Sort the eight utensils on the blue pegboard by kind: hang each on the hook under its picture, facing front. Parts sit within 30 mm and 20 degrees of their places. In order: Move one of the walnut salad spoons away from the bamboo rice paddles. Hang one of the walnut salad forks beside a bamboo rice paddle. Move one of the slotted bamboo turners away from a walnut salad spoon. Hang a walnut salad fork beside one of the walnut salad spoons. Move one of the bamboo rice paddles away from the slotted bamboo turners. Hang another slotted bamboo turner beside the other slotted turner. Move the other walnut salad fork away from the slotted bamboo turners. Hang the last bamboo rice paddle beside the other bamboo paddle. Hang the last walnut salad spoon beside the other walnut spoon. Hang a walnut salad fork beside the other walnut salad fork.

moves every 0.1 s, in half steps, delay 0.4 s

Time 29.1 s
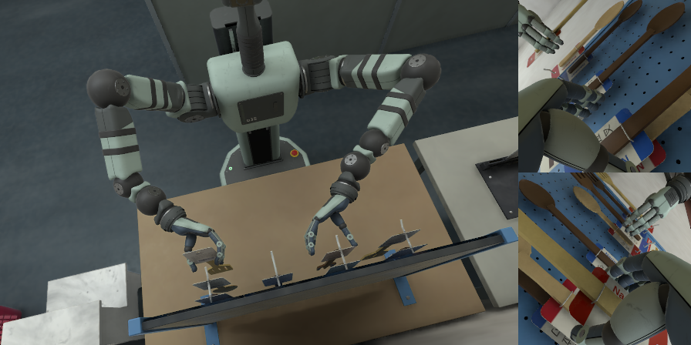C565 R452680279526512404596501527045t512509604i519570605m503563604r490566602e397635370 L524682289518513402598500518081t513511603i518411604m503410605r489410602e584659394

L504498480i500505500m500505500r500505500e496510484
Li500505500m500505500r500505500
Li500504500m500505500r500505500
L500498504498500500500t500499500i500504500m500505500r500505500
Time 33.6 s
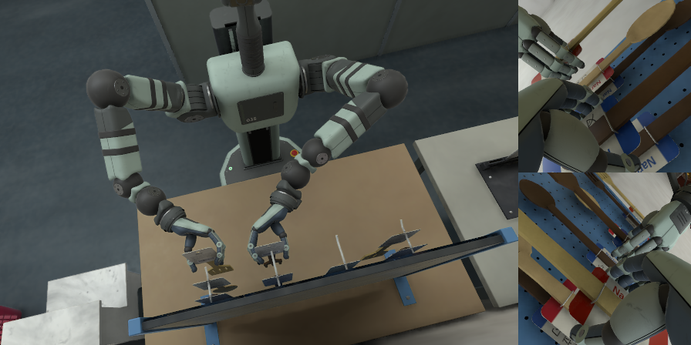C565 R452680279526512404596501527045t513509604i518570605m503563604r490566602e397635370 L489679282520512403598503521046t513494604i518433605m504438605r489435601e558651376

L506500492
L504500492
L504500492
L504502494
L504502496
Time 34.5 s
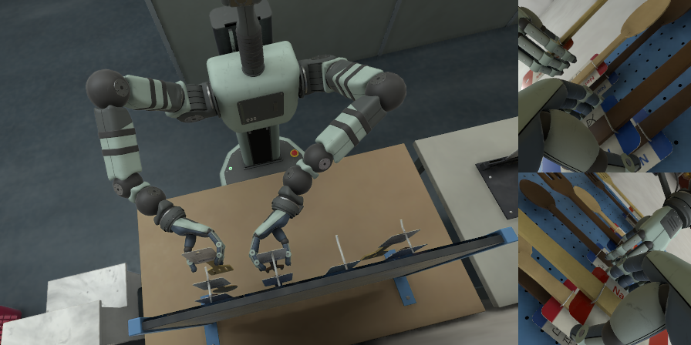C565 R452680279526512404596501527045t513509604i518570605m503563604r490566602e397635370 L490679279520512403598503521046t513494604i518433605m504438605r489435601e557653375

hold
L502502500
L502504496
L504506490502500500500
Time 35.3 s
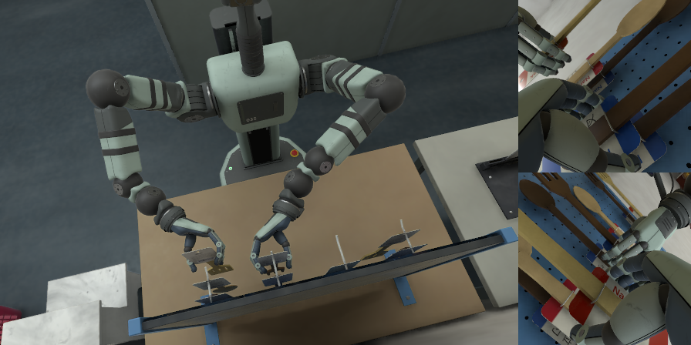C565 R452680279526512404596501527045t513509604i518570605m503563604r490566602e397635370 L490680277520512403598503521046t513494604i518433605m504438605r489435601e557653374

Lm500498500r500499500
Lt500499500i500499500r500499500
Lt500502500i500497500m500497500r500497500
Lt500506500i500492500m500491500r500491500
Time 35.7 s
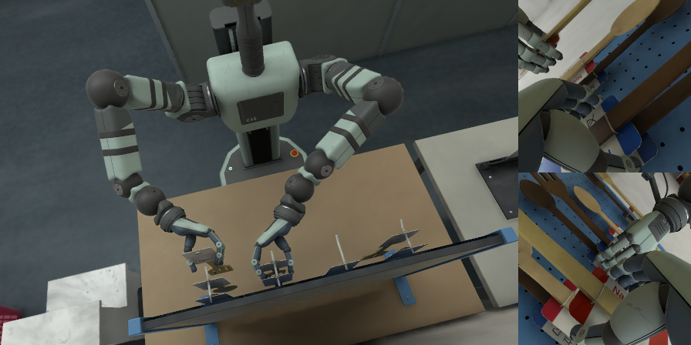C565 R452680279526512404596501527045t513509604i518570605m503563604r490566602e397635370 L491681274520515403598502521049t513496604i518431605m504437605r490434602e556654373

Lt500511500i500488500m500485501r500487500
Lt500511499i500489500m500484500r500486500
L502498504t500509499i500491500m500486500
L500498510i500494500m500489500r500493500
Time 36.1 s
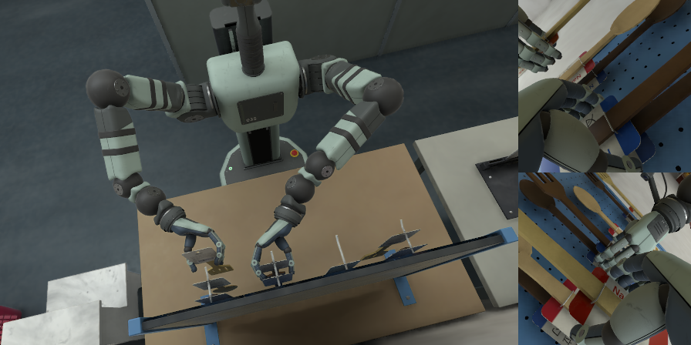C565 R452680279526512404596501527045t513509604i518570605m503563604r490566602e397635370 L491682274520516403598503521053t513497604i518428605m504434605r489432602e556654373

L498498520i500496499r500495500
L493498536r500495500
L491498546r500496500e510492512
Rt499515499i499490499m501497500 L499498552e518494516
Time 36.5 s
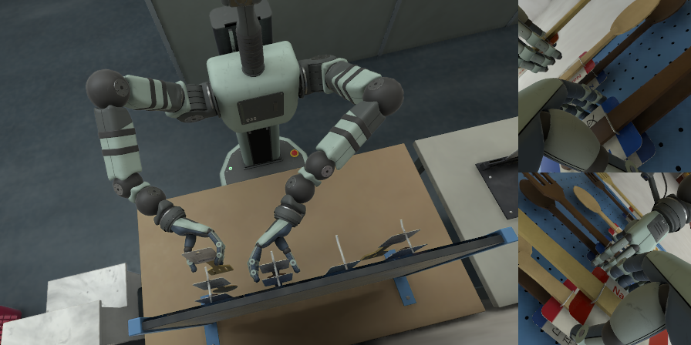C565 R452680279526512404596501527045t513509604i518570605m503563604r490566602e397635370 L491682274520516403598503521081t513510603i518414605m503416605r489417602e556654373

L515498550e527494523
L541498543500500498500e543498529
L563500537498502498500
L585500530
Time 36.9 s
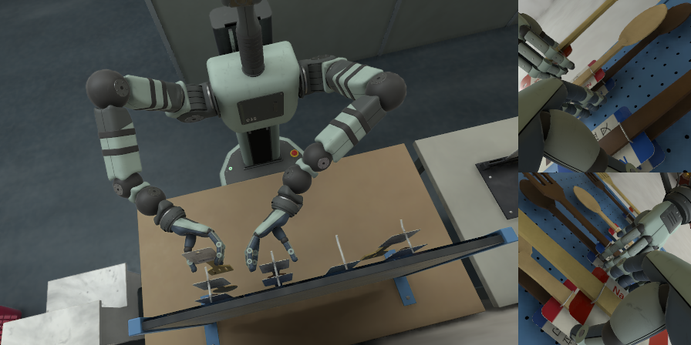C565 R452680279526512404596501527045t513509604i518570605m503563604r490566602e397635370 L489682281520516403598503521081t513511603i518414605m503411606r489410602e557653375

L597500526498504498500
L598500520
L588500512498502498500
L572500494498502498500e541532527
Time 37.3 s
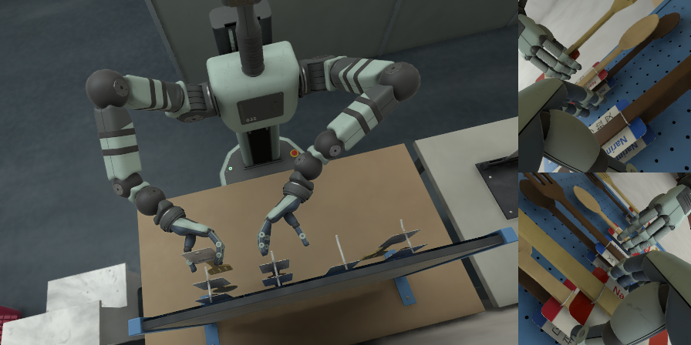C565 R452680279526512404596501527045t513509604i517569605m504563605r489566602e397635370 L499682290519515403598502520081t513511603i518414605m503411606r489410602e566652381

L557500475
L539500459
L523498453
L513498460
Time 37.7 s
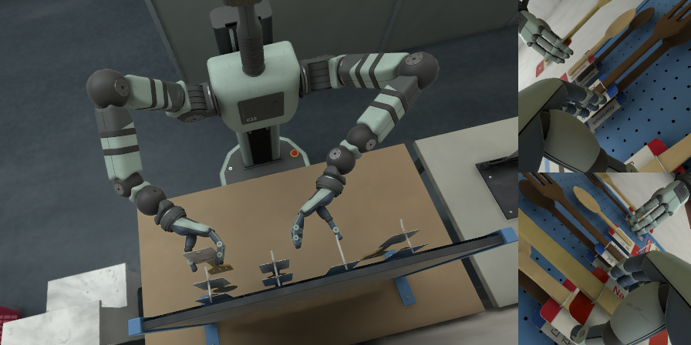C565 R452680279526512404596501527045t513509604i517569605m504563605r489566602e397635370 L518682293518513402598501518081t513511603i518414605m503411606r489410602e581656392

L507498476
L502498490498500500500
hold
hold
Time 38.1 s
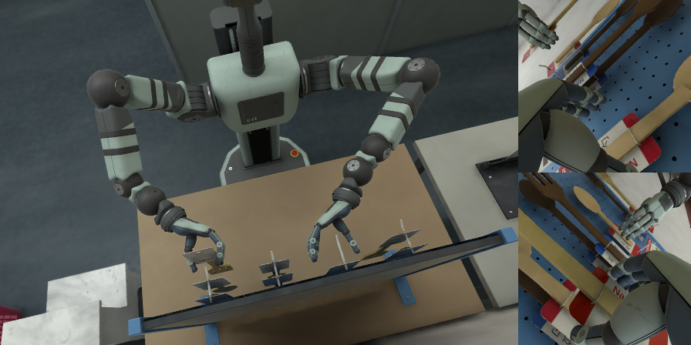C565 R452680279526512404596501527045t512509604i517569605m504563605r489566602e397635370 L525682284517513402598500518081t513511603i518414605m503411606r489410602e583660392

hold
hold
hold
hold
Rt501515499i501491500m499497499
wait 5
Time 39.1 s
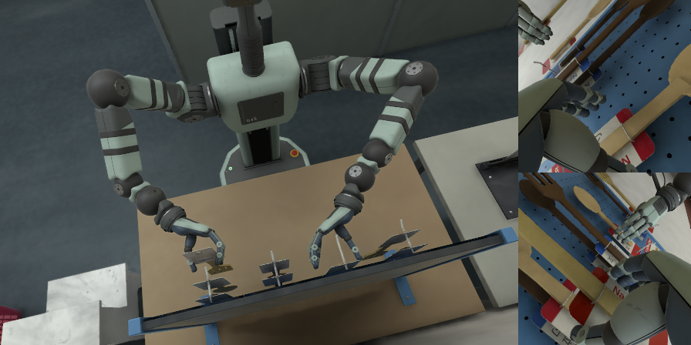C565 R452680279526512404596501527045t513509604i518570605m504563605r489566602e397635370 L526682281517512402598501518081t513511603i518413605m503411606r489410602e581661389

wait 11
L500498496
L500498488t500493502i500502501m500501500r500503500
L502498478500498500500t500489502i500505501m500505500r500506500
L507498474r500506500
L505498476i500504500m500504500r500506500
L504498484t499497500i500503500m500504500r500506500
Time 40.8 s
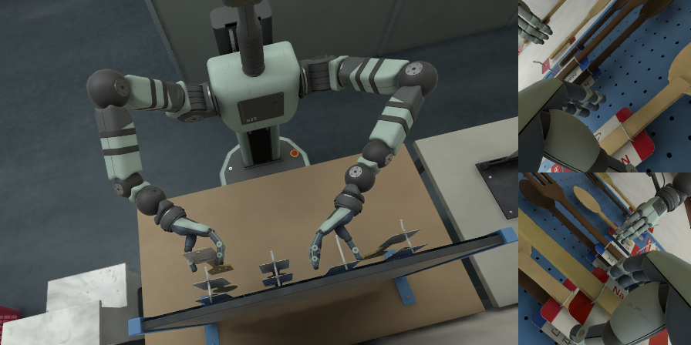C565 R452680279526512404596501527045t513509604i518570605m503563604r489566602e397635370 L526682281517512402598501518081t513511603i518413605m503411606r489410602e581661389

L502496492t499497500i500503500m500504500r500506500
Li500503500m500504500r500506500
Lt500497500m500505500r500506500
L500500504i500503500m500505500r500506500
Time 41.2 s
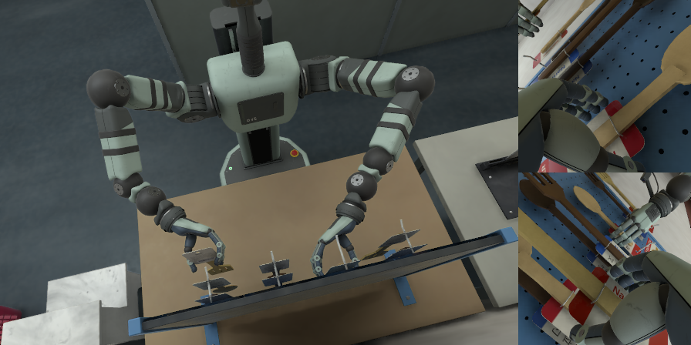C565 R452680279526512404596501527045t513509604i518570605m503563604r489566602e397635370 L527682275518513403598500519070t513500605i518419606m504416605r489418602e579661386

Lt500497500m500505500r500506500
Lt500497500i500502500m500505500r500505500
Li500503500m500505500r500505500
Lt500497500m500505500r500505500
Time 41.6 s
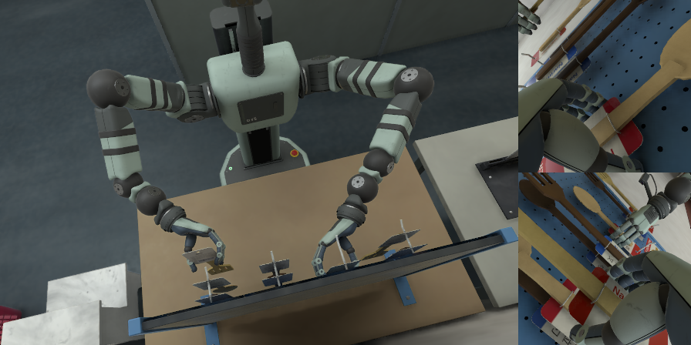C565 R452680279526512404596501527045t513509604i518570605m503563604r489566602e397635370 L527682274518512402598501519062t512497605i518422606m504422605r489425602e578661385

Lt500502500m500505500r500500501
Li500498500m500505500r500499500
Lt501500500i500498500m500500499r500501500
Lt501493500i500502500m500500499r500501500
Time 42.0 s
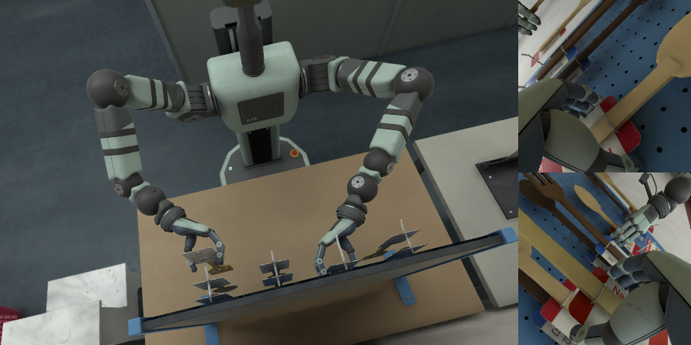C565 R452680279526512404596501527045t513509604i518570605m503563604r489566602e397635370 L527682274518513402598501519056t512495605i518425606m504428605r489431602e578661385

Lt501486500i500507500m500502500r500502500
Lt501484499i500509500m500503500r500502500
Lt500487499r500503500
Lt500486498i499511499m500505499r500504500
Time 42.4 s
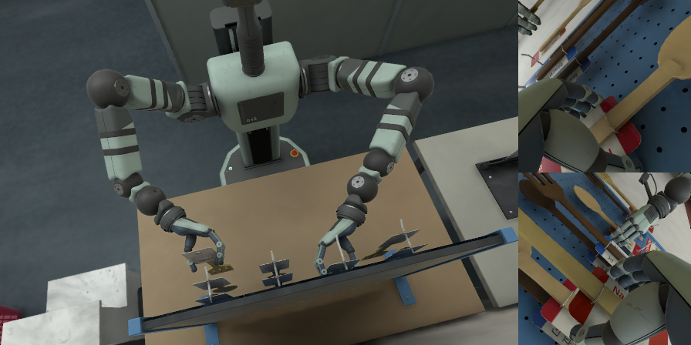C565 R452680279526512404596501527045t513509604i518570605m503563604r489566602e397635370 L527682274518513402598501519055t513496605i518424606m504432605r489432602e578661385

hold
hold
L498498510i500508500r501504499
Rt499515498i499490499m501498499 L498496518
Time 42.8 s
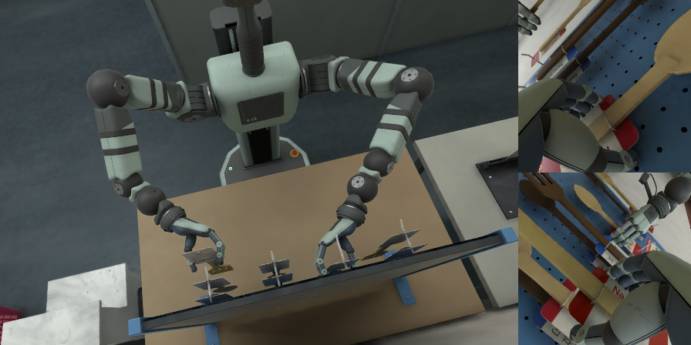C565 R452680279526512404596501527045t513509604i518570605m503563604r489566602e397635370 L527682274518513402598501519047t513490605i518427606m504433605r489432602e578661385

L495496530
R502498504 L491496540e514498518
R510498504 L491498544e516500520
R522498508 L491496544e514498520
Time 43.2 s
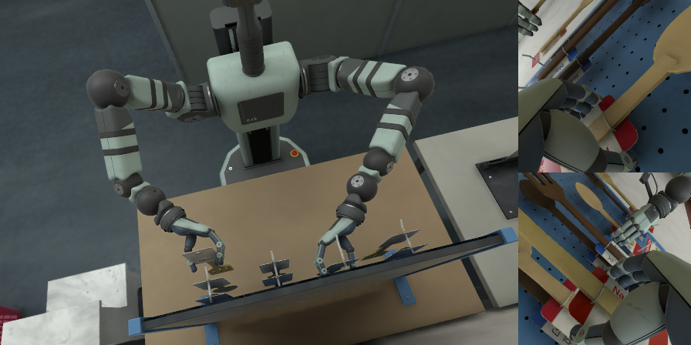C565 R452680279526512404596501527045t513509604i518570605m503563604r489566602e397635370 L526682275518513402598500518045t513490604i517429605m504436604r490433602e578661385

R540498513 L493492538e510494518
R560496517502500500500 L493486532e506490516
R582496522 L493482532e506490518
R597498526 L493482538e506492520
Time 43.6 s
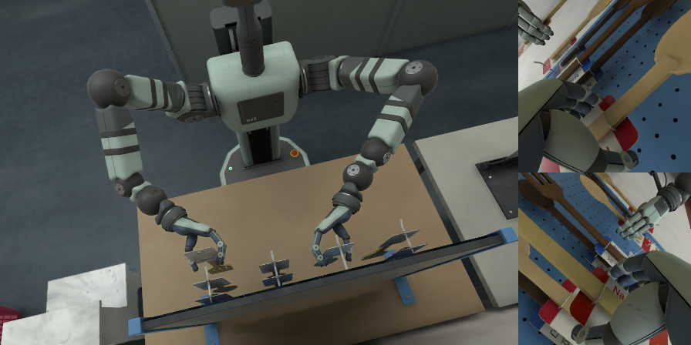C565 R453680279526512404596501527044t512509604i518569605m504562604r489566602e398635370 L525682283518512402598500518045t513490604i517429605m504436604r490434602e581660389

R607498528502500500500 L499488546e513496528
R609496528t501514500m500498500 L509492550502498500500e519500534
R609496528502500500500 L533494547
R609496530 L557496541
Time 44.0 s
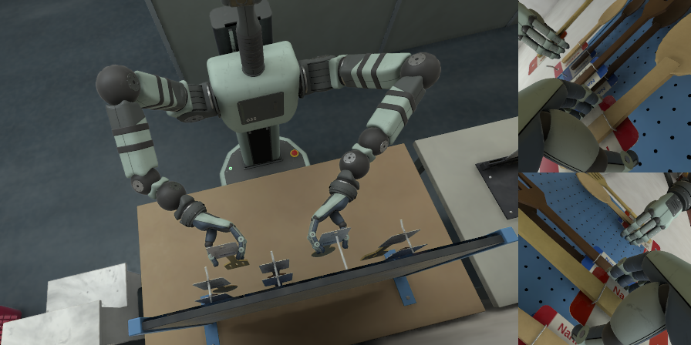C565 R467680283526513404596500527044t512509604i518569605m504562604r489566602e405632370 L523679290518512402598500518045t513490604i517429605m504436604r490434602e583658394

R609496530502502500500 L581500534
R607496528 L595500530500500498500t499487499m500502500r499503500
R603496526502500500500 L603500528
R598496522 L603500528
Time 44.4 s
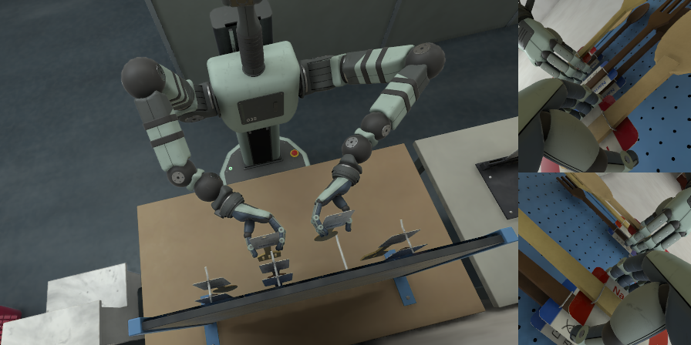C565 R489680288526515405596500527045t513508604i518569605m504563604r490566602e420629371 L527678299519513403598500519045t513490604i517429605m504436604r490434602e587658401

R580496510e544514493 L601500528
R560498495e521516474 L601500526502500498500
R532498485e509516470 L601500524
R512498482 L601500526
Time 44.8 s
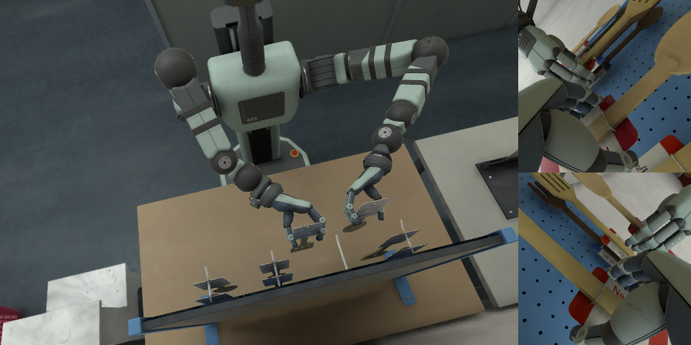C565 R512680293526516405597500526045t513508604i518569605m504563604r490565602e438628376 L548678305519513403598500519045t513490604i517429605m504435605r489433602e596667415

R500498490500500500500 L599500528
R498498498 L595498526
L582498516500498498500
L564498505502498498500
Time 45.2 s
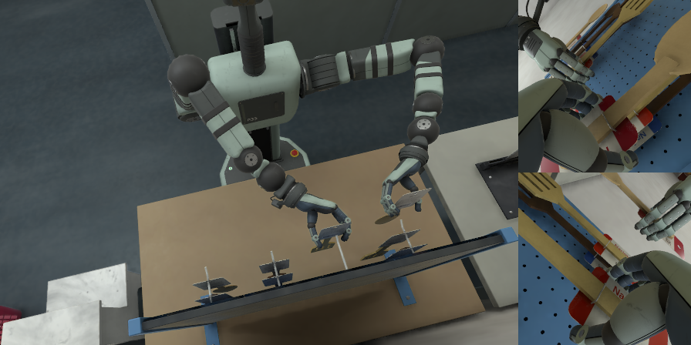C565 R524679292526517405597500526045t513508604i518569605m504563604r490565602e444631373 L569679310519514403598499519045t513490604i517429605m504435605r489433602e601677427

L538498495
L518498490
L504498492
hold
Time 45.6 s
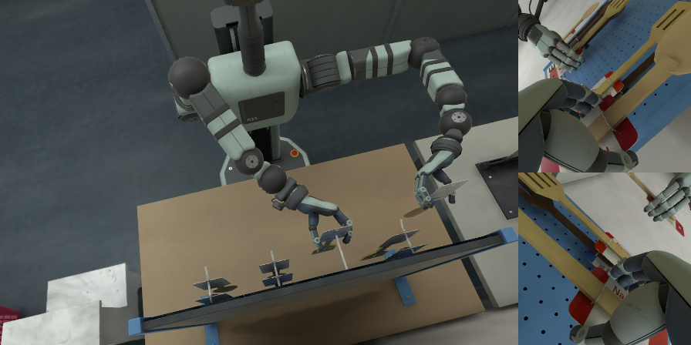C565 R524679291526517405596500526045t513508604i518569605m504563604r490565602e444631372 L589679314519514403598499519045t513490604i517429605m504435605r489433602e602684433

Lt498487499i501508500r501503500
hold
hold
hold
